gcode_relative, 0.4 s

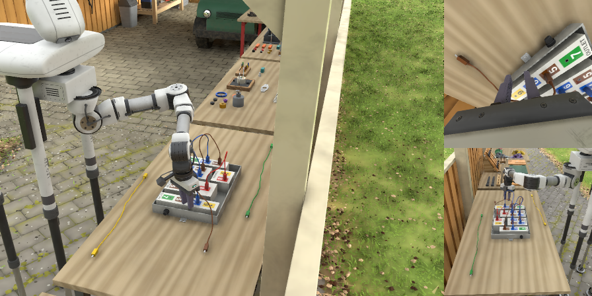R 695 -125 97, 7 9 -99, -85 52 -1, 26. Base. Camera 1152 -1315 1026, -24 84 -48, 96 28 2

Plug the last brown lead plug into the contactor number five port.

G91 G1 X30.0 Y-23.8 Z-0.8 A-11.3 B6.9 C7.5 S25.7
